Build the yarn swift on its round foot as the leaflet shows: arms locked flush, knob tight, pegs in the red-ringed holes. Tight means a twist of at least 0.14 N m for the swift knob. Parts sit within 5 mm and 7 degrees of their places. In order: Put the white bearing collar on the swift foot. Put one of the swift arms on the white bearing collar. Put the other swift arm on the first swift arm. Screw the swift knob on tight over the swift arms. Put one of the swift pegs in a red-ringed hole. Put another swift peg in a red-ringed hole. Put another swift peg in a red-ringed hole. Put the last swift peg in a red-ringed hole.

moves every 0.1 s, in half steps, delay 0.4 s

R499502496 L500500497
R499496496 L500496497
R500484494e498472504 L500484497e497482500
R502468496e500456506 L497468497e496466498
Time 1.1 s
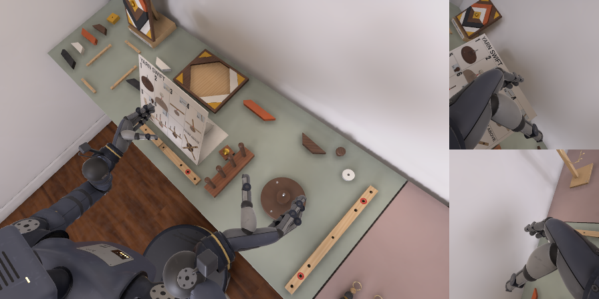C567 R502627276531515594589530465096t515488623i521606624m504606625r487607622l472604602e499645175 L412667343596509525526497403096t515512623i521394624m504394625r487393622l472396602e329730308

R499456496e497442503 L497454497e498456501
R499448496e493436501 L499448496e507452508
R499452496e494442502 L500452497e504454505
R500462497e498448504 L500460497e498458501
R500464497e498450504 L500462497e497460500
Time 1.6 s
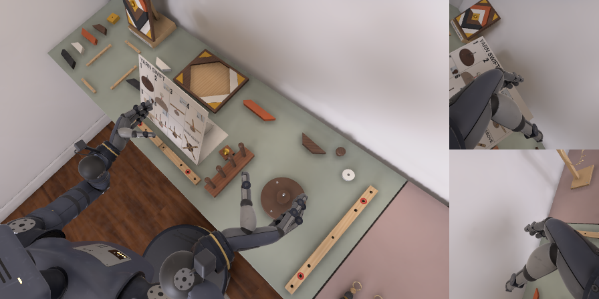C567 R502621276531515594589530465096t515488623i521606624m504606625r487607622l472604602e499638175 L412660343596509525526497403096t515512623i521394624m504394625r487393622l472396602e329724308

R500462494e498450504 L500462497e499462498
R500466494e500454506 L500466497e495464497
R499480496e504464507 L500478497e488472492
Le492488494
hold
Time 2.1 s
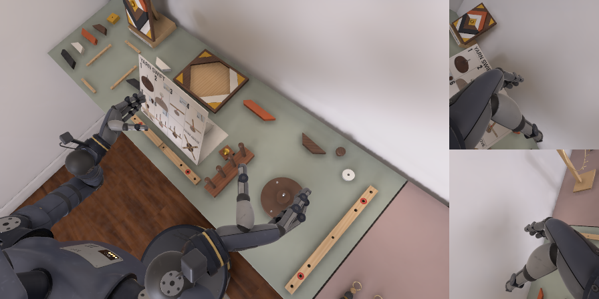C567 R502608276531515594589530465096t515488623i521606624m504606625r487607622l472604602e499626175 L412648343596509525526496403096t515512623i521394624m504394625r487393622l472396602e330712309

hold
hold
hold
Rm500499500
Ri498500500m500488501r500494501l500499500
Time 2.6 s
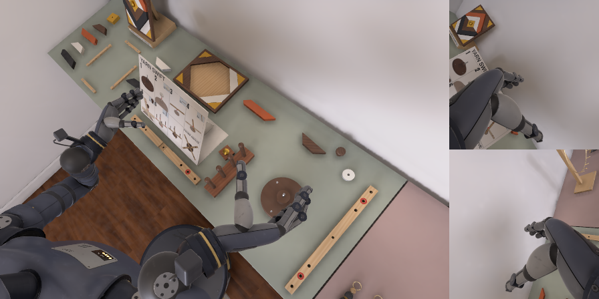C567 R502606276531515594589530465096t515488623i521606624m504606625r487607622l472604602e499623176 L412646343596509525526497403096t515512623i521394624m504394625r487393622l472396602e329709308

Ri496500500m500457488r500467498l502482507
Ri495500500m502442464r502438474l505451500
Rm502456455r502445453l507438474
Ri498500500m502480465r503469452l505456455
Rl503484459
Rm500498493r500499491
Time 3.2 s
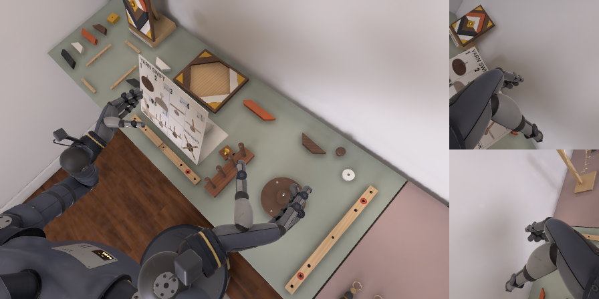C567 R502606276531515594589530465081t515488623i517606624m504563613r487570618l474583609e499623176 L412646343596509525526497403096t515512623i521394624m504394625r487393622l472396602e329709308

Rm500500496r500500498
Rr501500498
R500506500502498506500l500500498
R502512509507494515500r500500498
R503518519511490525500r500501497e505504509
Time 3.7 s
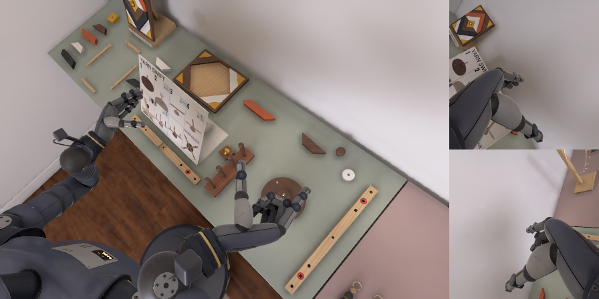C567 R502606276531515594589530465071t515488623i516605624m506543576r490539570l479539561e499623175 L412646343596509525526497403096t515512623i521394624m504394625r487393622l472396602e329709308

R501526528514488538500r500500498e505502509 L500502497
R498530534519484550500r500500499e508512509
R496532541527482561500e512524511
R492530546531482576500
R492526549535482589500
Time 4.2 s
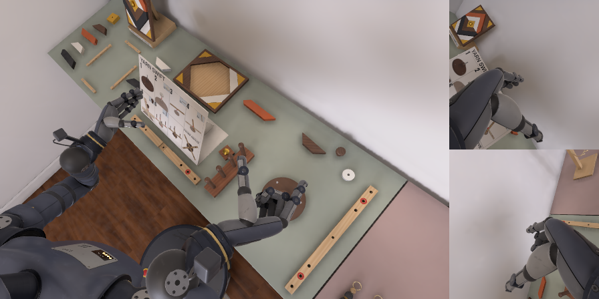C567 R502609281523513597583549474072t515488623i516605624m506544575r490540567l478539559e501626177 L412646343596509525526497403096t515512623i521394624m504394625r487393622l472396602e329709308

R494520551538484599500
R499510551543488611500
R509498547544492624500
R525488542544494634500
R548482537547498642500e507558523
